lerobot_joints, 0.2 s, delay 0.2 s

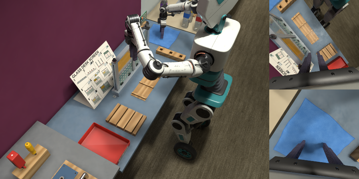R joints 79 40 -110 39 -73 66 -33, 569 -459 746, 0 0 -100, -49 87 0, 80. L joints 121 53 -95 95 111 -108 -75, 440 290 1120, 0 0 -100, -87 50 0, 26. Torso joints 352. Base. Camera -98 1227 2108, 32 -56 -77, -87 -49 -1
{"right_j1.pos": 78.8, "right_j2.pos": 40.1, "right_j3.pos": -110.4, "right_j4.pos": 39.0, "right_j5.pos": -73.0, "right_j6.pos": 66.0, "right_j7.pos": -32.6, "right_grip.pos": 63, "left_j1.pos": 121.2, "left_j2.pos": 52.9, "left_j3.pos": -95.3, "left_j4.pos": 95.2, "left_j5.pos": 110.9, "left_j6.pos": -107.6, "left_j7.pos": -75.3, "left_grip.pos": 20, "t1.pos": 352.5, "forward.pos": 0.0, "left.pos": 0.0, "turn_left.pos": 0.0}

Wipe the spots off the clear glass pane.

{"right_j1.pos": 76.8, "right_j2.pos": 38.7, "right_j3.pos": -109.9, "right_j4.pos": 36.3, "right_j5.pos": -72.6, "right_j6.pos": 64.9, "right_j7.pos": -33.9, "right_grip.pos": 63, "left_j1.pos": 121.2, "left_j2.pos": 52.7, "left_j3.pos": -95.3, "left_j4.pos": 95.0, "left_j5.pos": 110.9, "left_j6.pos": -107.6, "left_j7.pos": -75.4, "left_grip.pos": 20, "t1.pos": 352.4, "forward.pos": 0.1, "left.pos": 0.0, "turn_left.pos": 0.0}
